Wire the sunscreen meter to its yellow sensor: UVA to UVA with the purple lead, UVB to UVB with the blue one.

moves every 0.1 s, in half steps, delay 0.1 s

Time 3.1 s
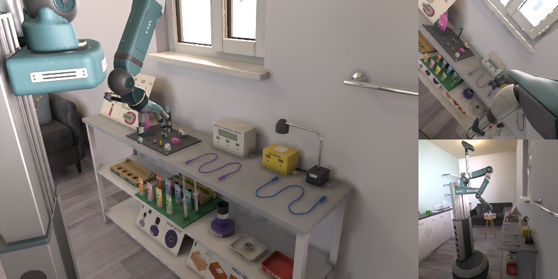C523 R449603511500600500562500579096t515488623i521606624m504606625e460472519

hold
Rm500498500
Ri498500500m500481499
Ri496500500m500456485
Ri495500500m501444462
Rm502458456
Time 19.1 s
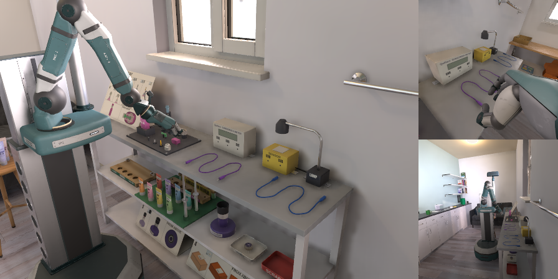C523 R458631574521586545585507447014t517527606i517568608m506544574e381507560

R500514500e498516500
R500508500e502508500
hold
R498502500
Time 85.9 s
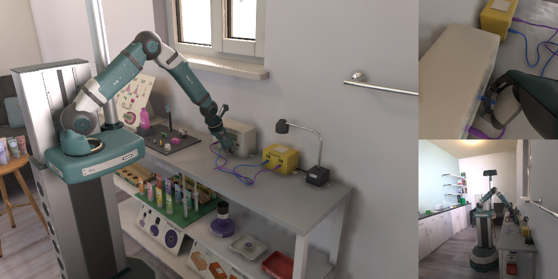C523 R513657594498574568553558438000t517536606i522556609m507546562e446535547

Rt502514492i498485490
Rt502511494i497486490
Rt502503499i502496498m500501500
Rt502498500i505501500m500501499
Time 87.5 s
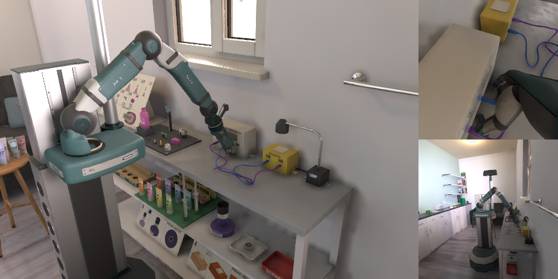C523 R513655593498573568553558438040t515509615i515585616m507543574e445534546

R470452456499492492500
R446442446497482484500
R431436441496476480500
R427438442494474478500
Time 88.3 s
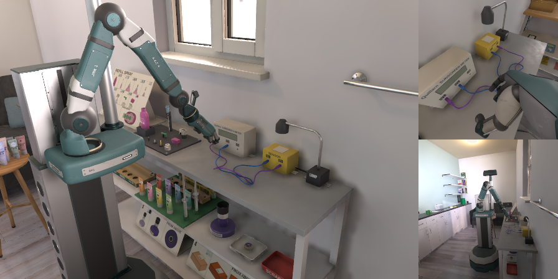C523 R491633572499578563579539452040t515509615i515585616m507543574e421512530

R487490493
hold
R500500500500500500500
hold
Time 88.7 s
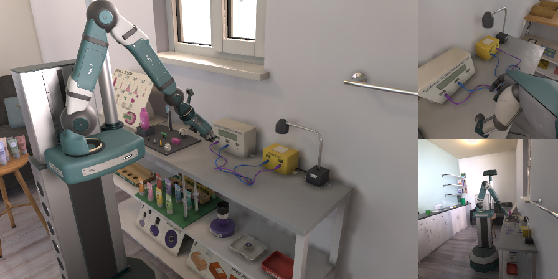C523 R489631570499579562581537454040t515509615i515585616m507543574e417510527

hold
hold
hold
hold
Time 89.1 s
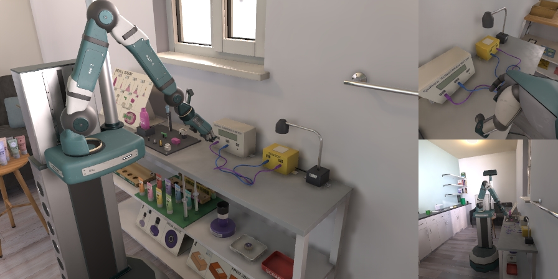C523 R489631570499579562581537454040t515509615i515585616m507543574e417510527

hold
hold
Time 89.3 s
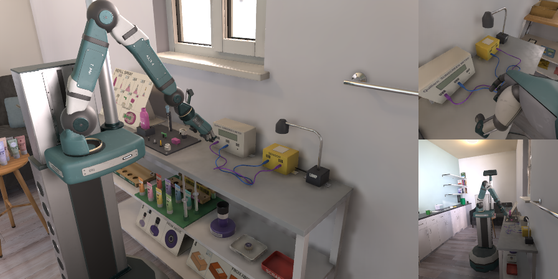C523 R489631570499579562581537454040t515509615i515585616m507543574e417510527

hold
R500500500
hold
hold
hold
R500500500
done
